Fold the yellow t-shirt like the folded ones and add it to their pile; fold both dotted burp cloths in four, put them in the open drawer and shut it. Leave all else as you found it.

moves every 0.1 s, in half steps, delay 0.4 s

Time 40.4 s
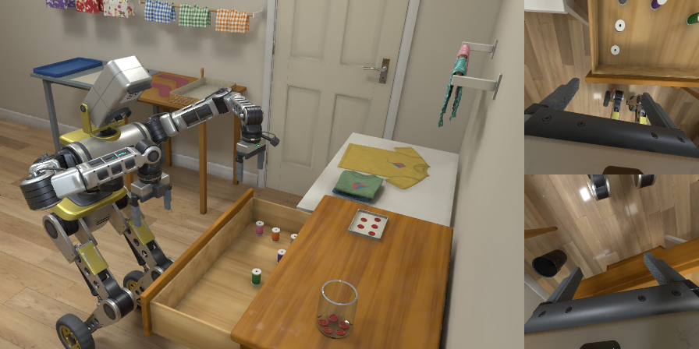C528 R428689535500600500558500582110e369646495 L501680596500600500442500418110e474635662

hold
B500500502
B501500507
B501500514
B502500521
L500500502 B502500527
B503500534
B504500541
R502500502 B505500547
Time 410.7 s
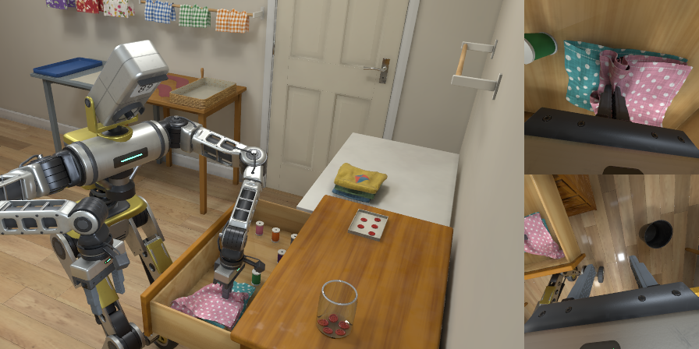C528 R426677433509600496458500409062e350629441 L487735502491599504458500409004e503654566

hold
hold
hold
L500502502500500500510
L503502503500500500506
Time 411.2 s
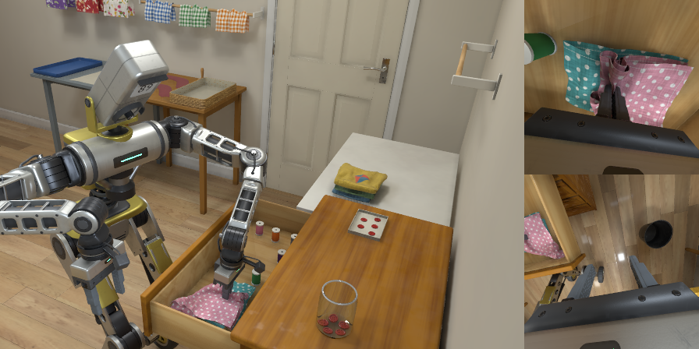C528 R426677433509600496458500409062e350629441 L487735502491599504458500409004e503654566

L503502505500500500504
L503502505
L504502507500500500507
L504504507
L504504507500500500507
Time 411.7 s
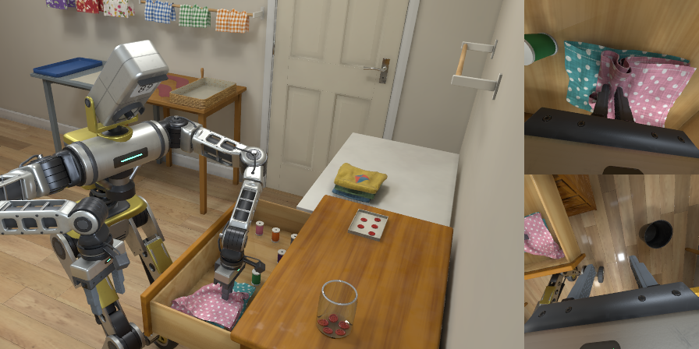C528 R426677433509600496458500409062e350629441 L487736503491599504458500409018e503654567

L504504507
L504504507500500500507
L504504507
L504504507500500500506
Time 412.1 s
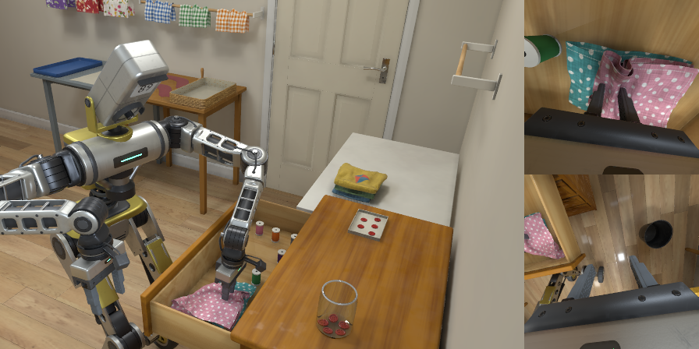C528 R426677433509600496458500409062e350629441 L488736504491600504458500409031e504654568

L504504509
L504506509502500500506
L504506507
L504504507500500502506
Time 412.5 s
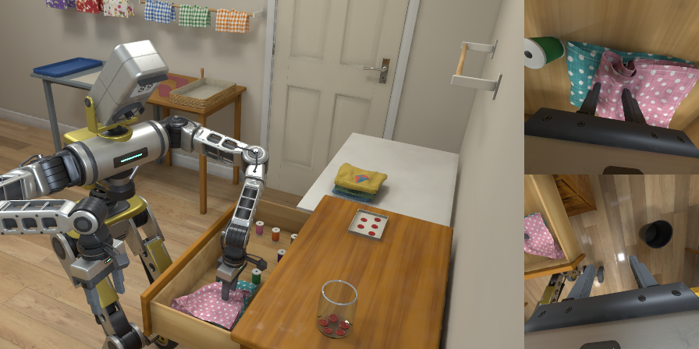C528 R426677433509600496458500409062e350629441 L488736505491600504458500409044e505654569

L504506509
L502506508
L501504506502500500500
hold
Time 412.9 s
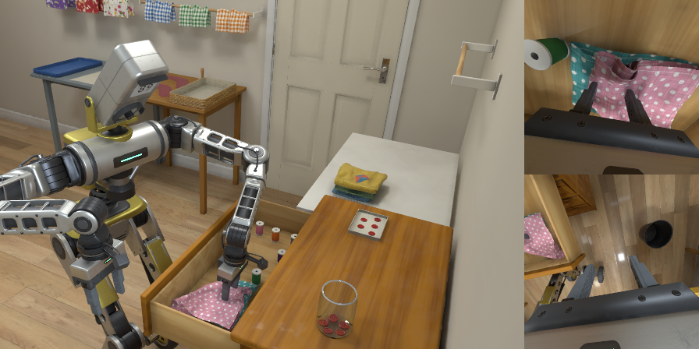C528 R426677433509600496458500409062e350629441 L489736507490599504458499409056e505654571

L503506503
hold
hold
L500492502
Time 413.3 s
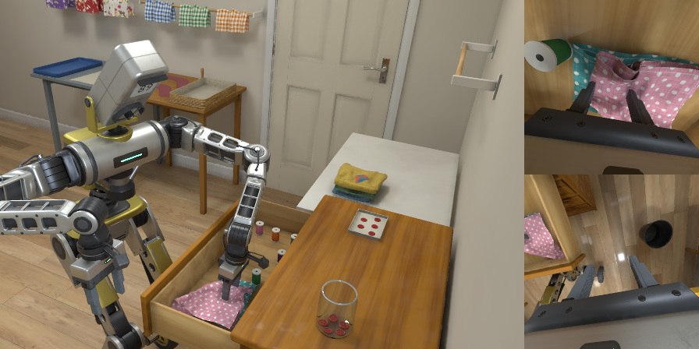C528 R426677433509600496458500409062e350629441 L489736508490599504458499409056e505654572

L500482502
L500470502502498498500
L500460500
L500452498
